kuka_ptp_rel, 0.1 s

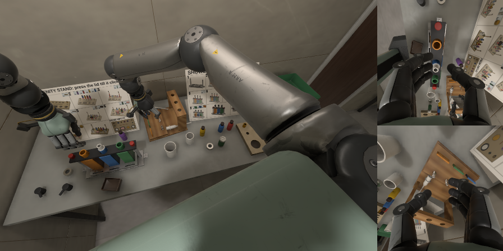R joints 95 0 -119 60 -74 10 116, 629 -70 157, 6 -18 -98, 82 57 -5, 35, tips 0 -27 145, 23 25 146, 0 25 146, -23 25 147. L joints 116 34 -126 98 -67 17 -40, 558 230 252, 1 1 -100, 98 -19 1, 29, tips 0 24 145, 23 -22 147, 0 -23 147, -23 -22 146. Torso joints 828. Base. Head -26 55. Camera 122 -30 743, 51 -25 -82, -43 -90 0

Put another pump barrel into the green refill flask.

R: PTP_REL {A1 -1.75, A2 -1.47, A3 0.62, A4 -3.32, A5 -0.74, A6 -1.42, A7 5.86}
R: GRIP(34.7)
L: GRIP(28.7)
